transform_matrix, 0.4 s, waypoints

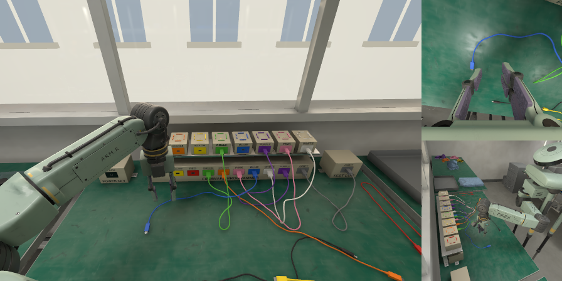R 607 261 113, -6 -3 -100, 48 -88 0, 40. Base. Camera 243 22 567, 82 21 -54, 25 -97 0
matrix: 0.875 0.480 -0.059 0.607 0.479 -0.877 -0.034 0.261 -0.068 0.001 -0.998 0.113; gripper: 0.040
base: 0.000 0.000 0.000

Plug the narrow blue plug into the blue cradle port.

matrix: 0.969 0.237 -0.066 0.574 0.237 -0.971 -0.011 0.302 -0.067 -0.005 -0.998 0.067
